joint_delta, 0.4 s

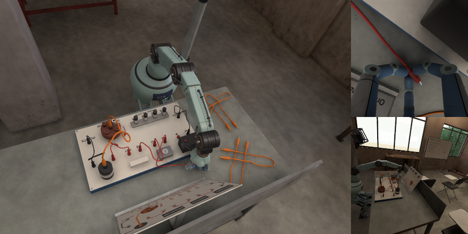R joints 8 49 42 0 79 -102, 639 -98 8, -4 -2 -100, -7 100 -2, 10, tips 0 -12 131, 14 7 132, -10 5 131. Torso joints 128. Base. Camera 1017 -499 1047, -52 33 -79, 42 90 10

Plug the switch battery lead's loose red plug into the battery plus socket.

R501494477500529500490t500502500i494497496m504499498 B500500500
